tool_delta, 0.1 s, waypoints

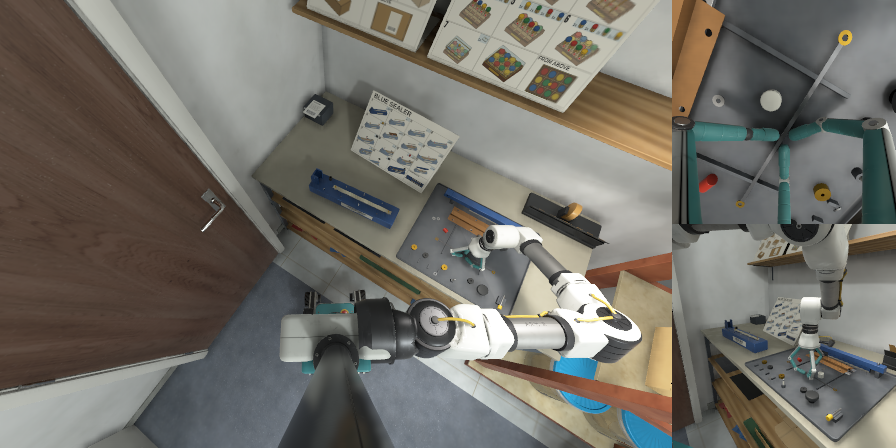R 550 1115 273, 0 100 0, -57 0 -82, 15, tips 0 -14 167, 12 7 167, -12 7 167. Base. Camera 1103, -1 93 36, 100 1 0

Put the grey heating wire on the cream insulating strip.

R500500500500500500492t500505500i496498500m504498500 B500500500
